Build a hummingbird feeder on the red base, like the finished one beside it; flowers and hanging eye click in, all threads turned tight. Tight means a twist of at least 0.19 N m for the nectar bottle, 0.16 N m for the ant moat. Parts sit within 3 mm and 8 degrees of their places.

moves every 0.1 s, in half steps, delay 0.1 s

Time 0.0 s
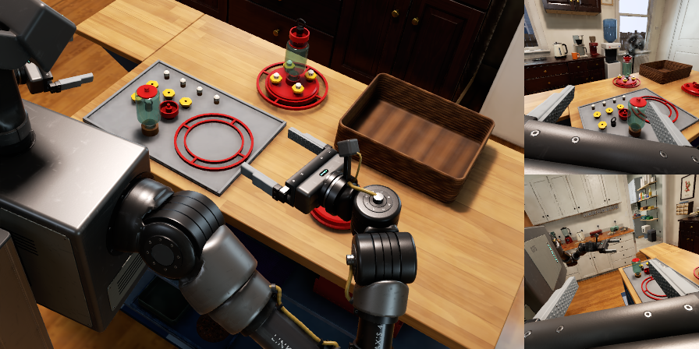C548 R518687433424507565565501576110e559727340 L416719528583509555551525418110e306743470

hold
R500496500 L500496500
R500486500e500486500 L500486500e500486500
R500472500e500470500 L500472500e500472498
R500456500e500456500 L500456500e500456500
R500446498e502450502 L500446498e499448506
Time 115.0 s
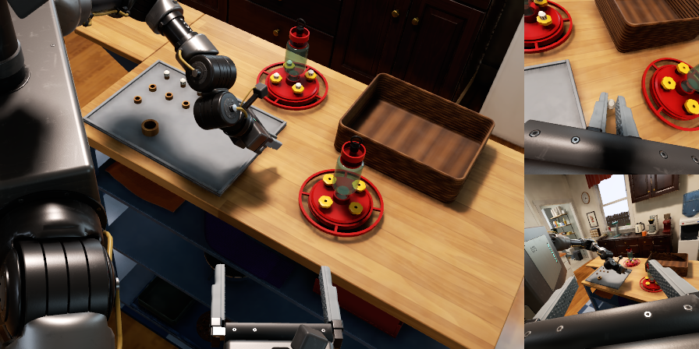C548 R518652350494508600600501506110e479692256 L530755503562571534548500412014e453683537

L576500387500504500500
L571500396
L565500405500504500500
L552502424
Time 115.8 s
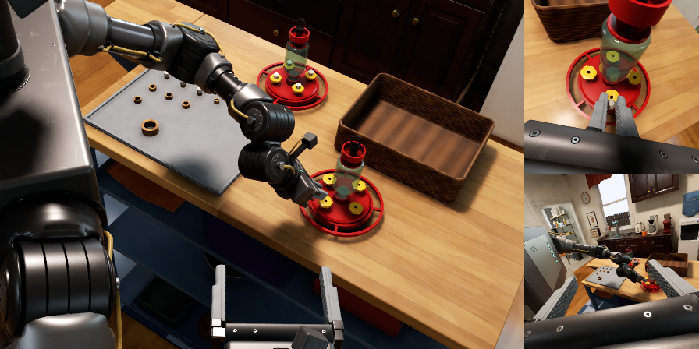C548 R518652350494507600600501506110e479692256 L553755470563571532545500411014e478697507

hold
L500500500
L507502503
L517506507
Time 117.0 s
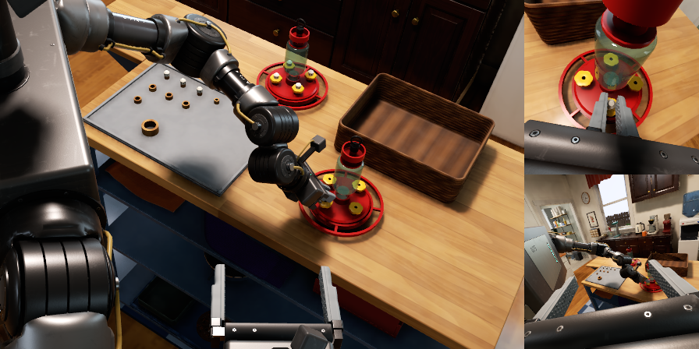C548 R518652350494507600600501506110e479692256 L558759472563571531544500410014e481692508

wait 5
L498500500
hold
hold
hold
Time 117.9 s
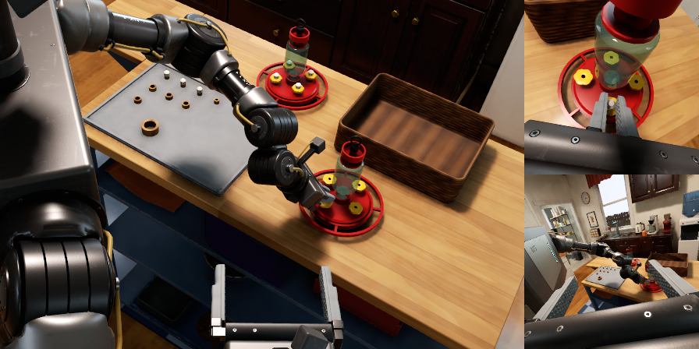C548 R518652350494507600600501506110e479692256 L558760472563571531544500410014e481692508

L500504500
L500506500
L500506500
L498504500500500500510
L498502500500500500507
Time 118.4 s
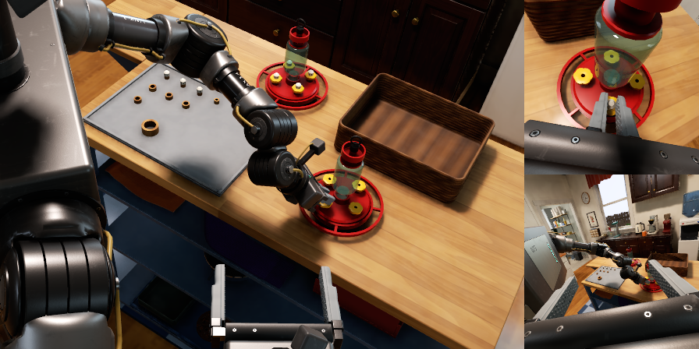C548 R518652350494507600600501506110e479692256 L558761472563571531544500410014e481692508

hold
hold
L498496500
L489476496
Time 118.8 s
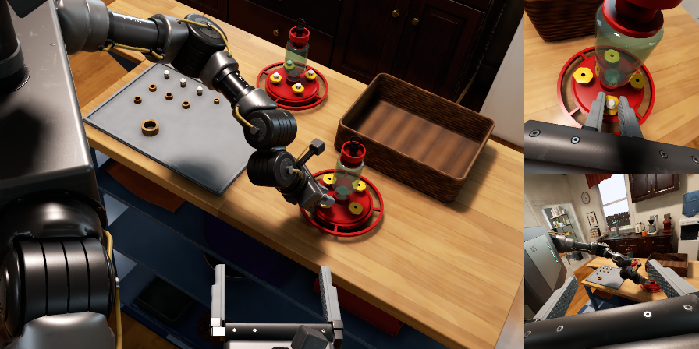C548 R518652350494507600600501506110e479692256 L557761472563571531544500410021e481692508

L477454496
L453450524500504500500
L432460563500510500503
L415470596500514500500
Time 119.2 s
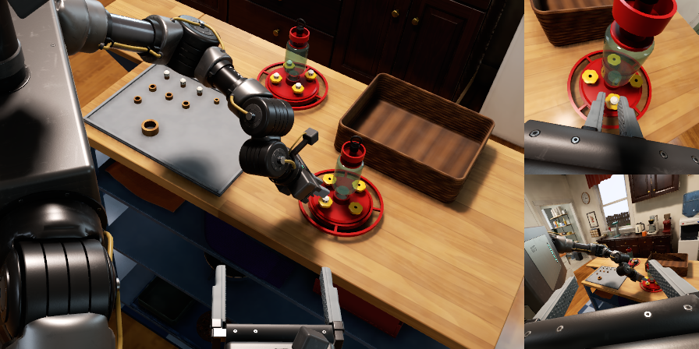C548 R518652350494507600600501506110e479692256 L552753474564571530543500410021e478694510

L407476610500516500500
L406480612500514500500
L405480610500516500500
L407482608500516500500
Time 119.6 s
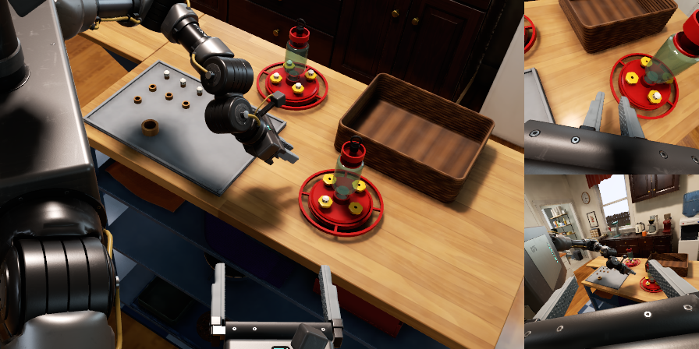C548 R518652351494508600600501506110e479692256 L534749494566571524534500406024e459684533

L405486610500516500500
L405494610500516500503
L406500612500516500500
L405508610500516500500
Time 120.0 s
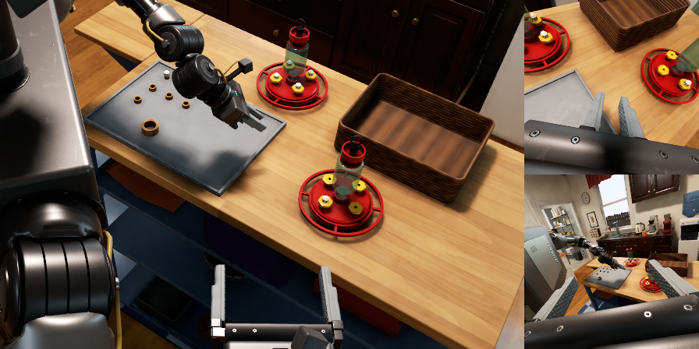C548 R518652350494507600600501506110e479692256 L519746512568571518525500403024e430673548

L409514609500516498500
L409522607500516498500
L409528607500516500500
L407532608500516500500
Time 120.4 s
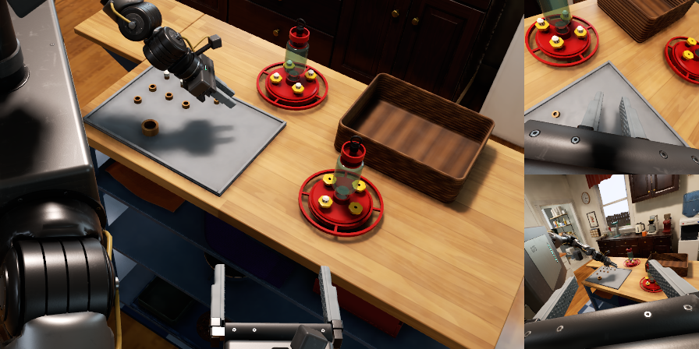C548 R518652350494507600600501506110e479692256 L499750536570571509513500401027e404664551

L409532605500516500500
L416530598500514500500
L424528588500512500500
L439524570498510500500
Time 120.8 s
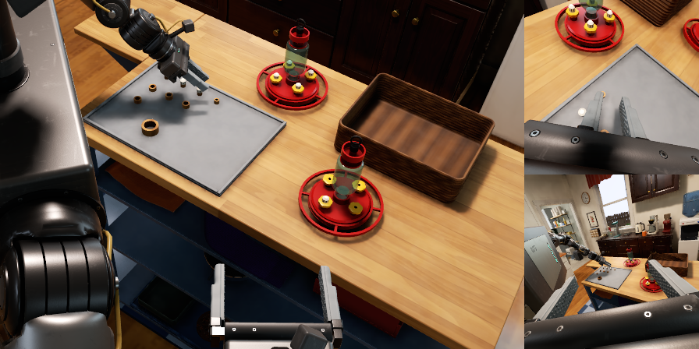C548 R518652350494507600600501506110e479692256 L481756556571571502503500400027e392658550

L452518553500508500500
L475508529500504500500
hold
L500500500
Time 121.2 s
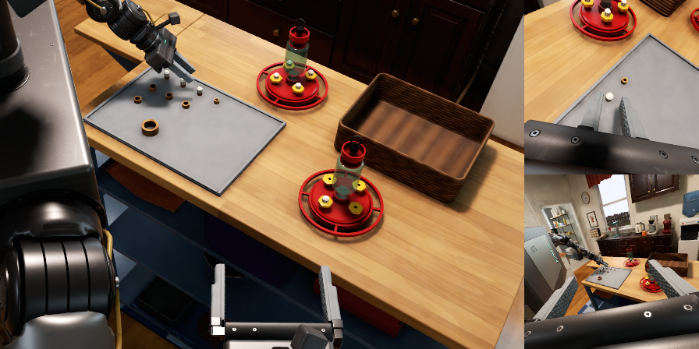C548 R518652350494508600600501506110e479692256 L473759565571571499499500400027e390658550

hold
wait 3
L502500500
hold
hold
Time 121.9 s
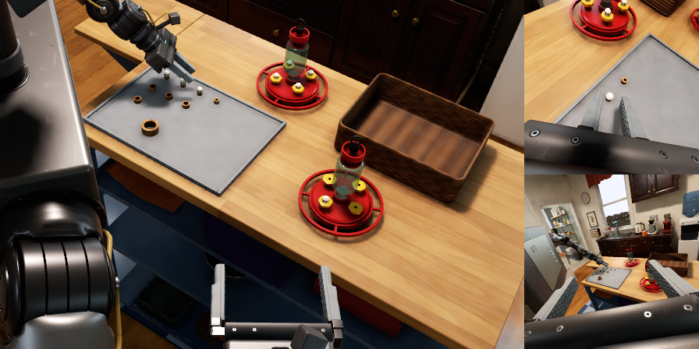C548 R518652350494507600600501506110e479692256 L474759565571571499499500400027e390658550

hold
L514518500
L526534499
L533544500e543534505
L529542501
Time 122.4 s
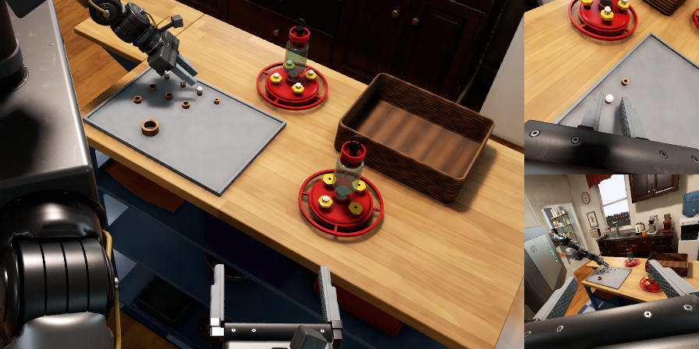C548 R518652350494507600600501506110e479692256 L476762565571571499499500400027e393661550

L518532501
L508522499500500500473
L500510500
hold
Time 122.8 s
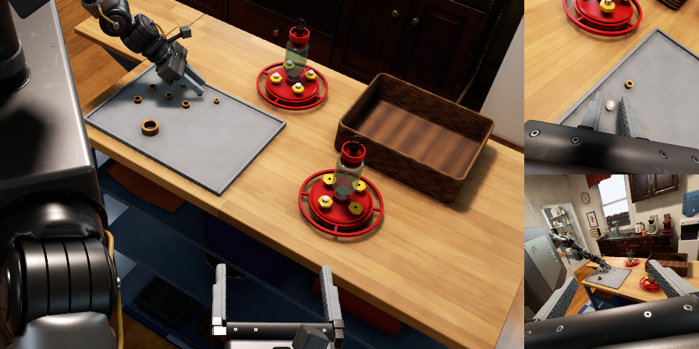C548 R518652350494508600600501506110e479692256 L480768565571571499499500400024e399666550

hold
L500498500
L502478498
L509454492500504500500
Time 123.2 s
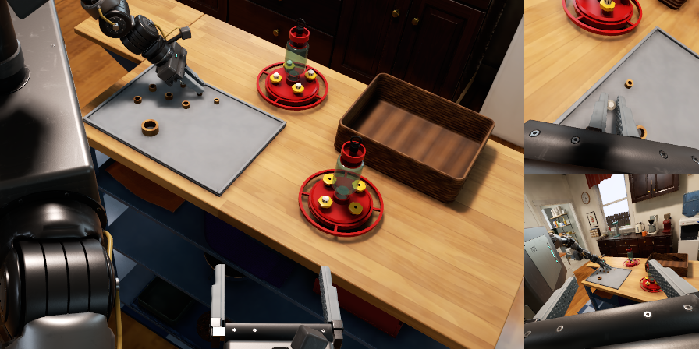C548 R518652350494507600600501506110e479692256 L480768565571571499499500400014e399666550

L533450468500512500500
L561460441500520500500
L587474418500524500500
L598480410500528500500
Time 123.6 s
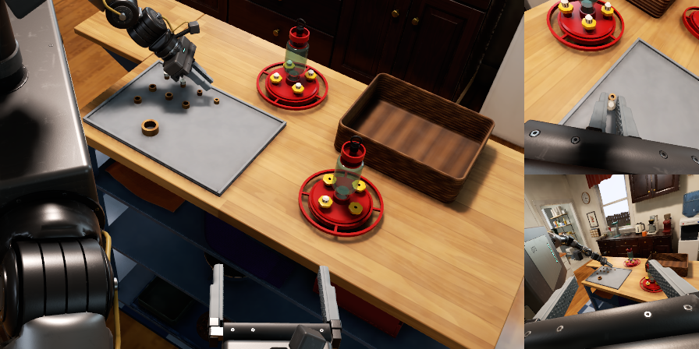C548 R518651350494507600600501506110e479692256 L487760558570571493490500400014e398662551

L601484405500530500500
L599484406500530500500
L597484404500530500500e585514499
L599486402500532500500
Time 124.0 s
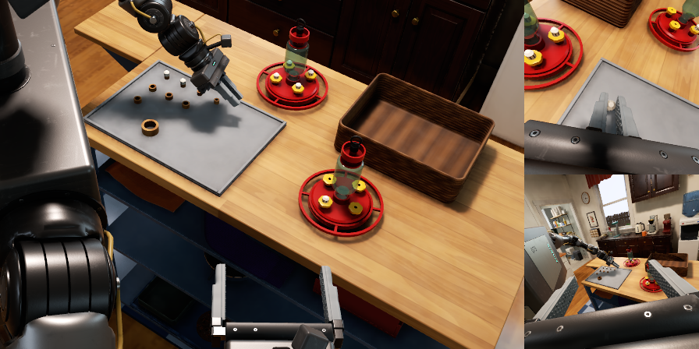C548 R518652350494508600600501506110e479692256 L507757540568571479471500404014e410666552

L599490404500530500500
L597494404500530502500
L599494404500530500500
L599496404500530500500
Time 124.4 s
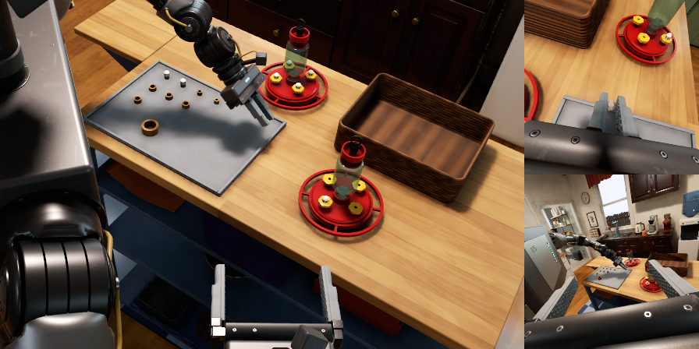C548 R518652350494507600600501506110e479692256 L523755523563571468454500411014e428669550

L597498406500530500500
L595498406500530500500
L590500413500528500500e613504448
L580502421500524500500
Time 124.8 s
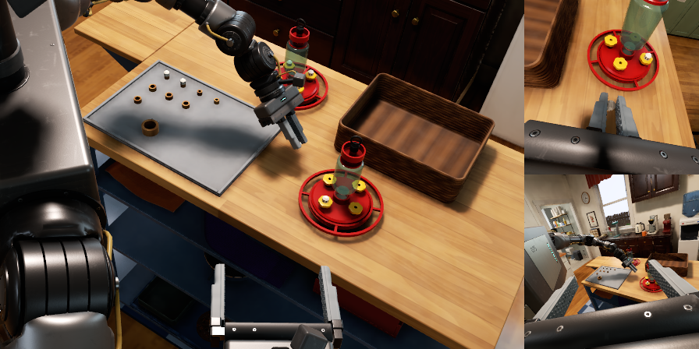C548 R518652350494508600600501506110e479692256 L544755503554571454435500424014e450672543

L564500438500518500500
L547498453500514500500
L524498475
hold
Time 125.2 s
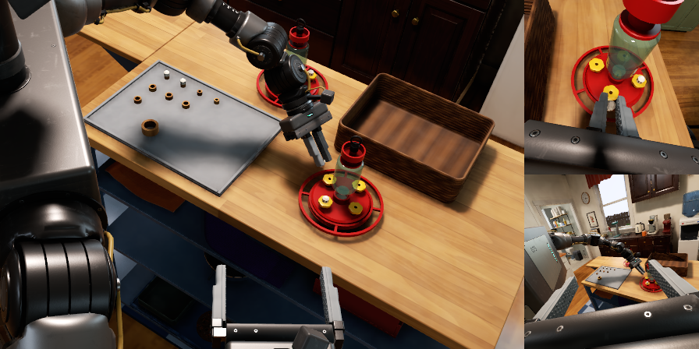C548 R518652350494507600600501506110e479692256 L556755491548571448426500432014e467673533

hold
hold
L500500500
L505504495
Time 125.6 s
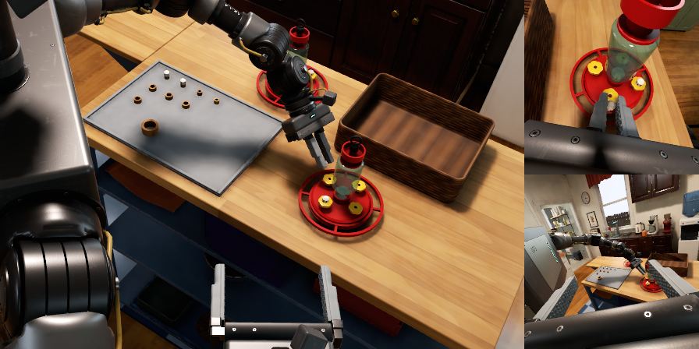C548 R518652350494508600600501506110e479692256 L557755491548571448426500432014e468673532

L514508485500502500500
L519512478
L519512480
L514512485
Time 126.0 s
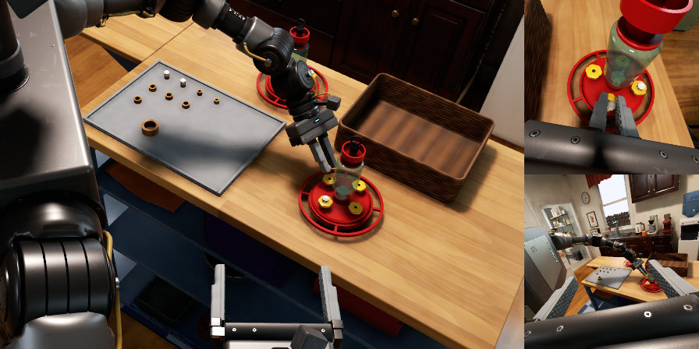C548 R518652350494507600600501506110e479692256 L559756488547571447426500433014e471674530

L509510492
L503512495
L500512500
L500512500
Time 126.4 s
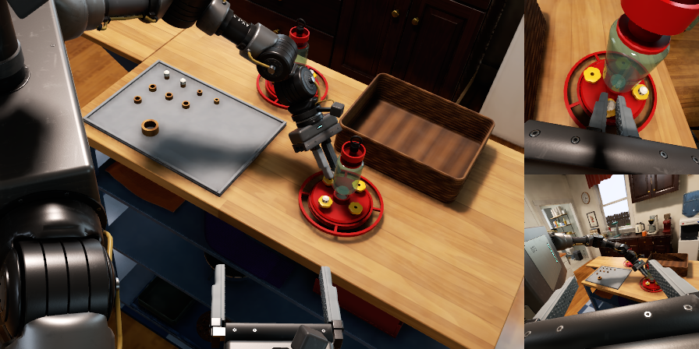C548 R518652350494507600600501506110e479692256 L561758486547571447426500433014e473676527

L500506500
hold
hold
hold
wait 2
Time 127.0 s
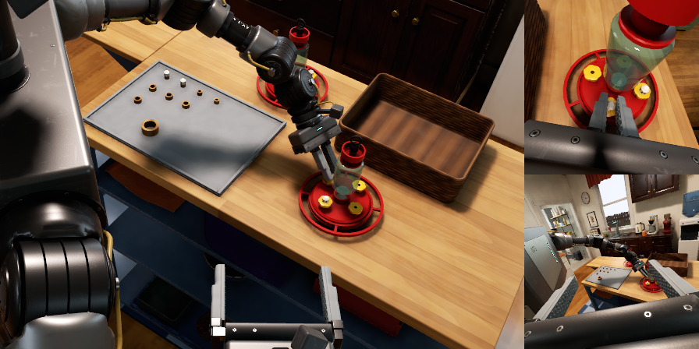C548 R518652350494507600600501506110e479692256 L561760486547571447426500433014e473677527

L498500500
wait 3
L500504500
L500506500
L500506500
L500504500500500500510
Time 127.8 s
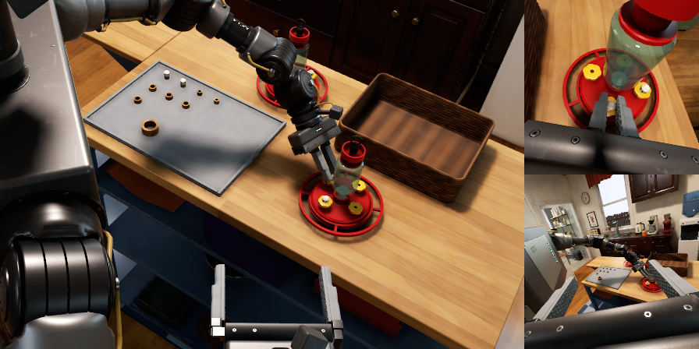C548 R518652350494507600600501506110e479692256 L561761486547571447426500433014e473677526

L500502500500500500507
hold
hold
L498496502
L493476507
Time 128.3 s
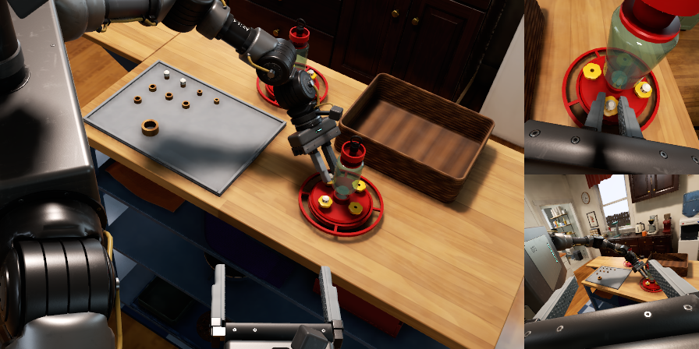C548 R518652350494507600600501506110e479692256 L561761486547571447426500433021e473677526

L487454517504502499510
L492428524514508502500
L503414526529518505516
L514402524541526511500
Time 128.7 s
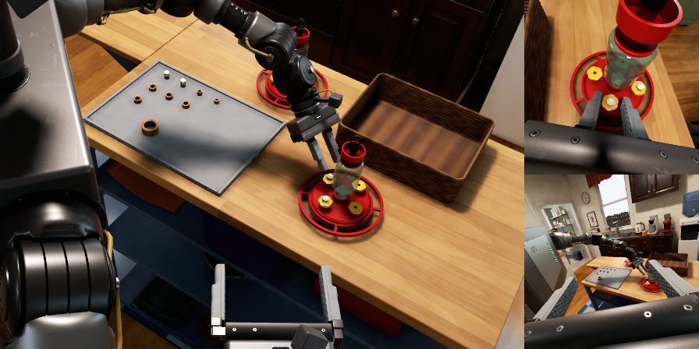C548 R518652350494508600600501506110e479692256 L559751490545574450424503435038e471671530

L518400521547530514511
L520404513547534516500
L519410503546536518508
L516418485544538521500
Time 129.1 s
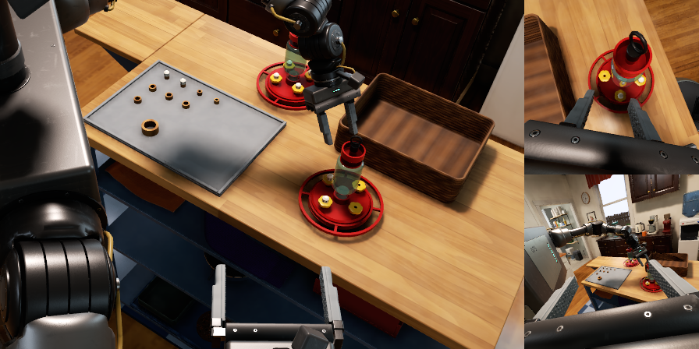C548 R518652350494507600600501506110e479692256 L563733493530589467412513455060e481650526

L513426469542538521506
L512436451541538523500
L512444439537536524503
L509458437530532521500
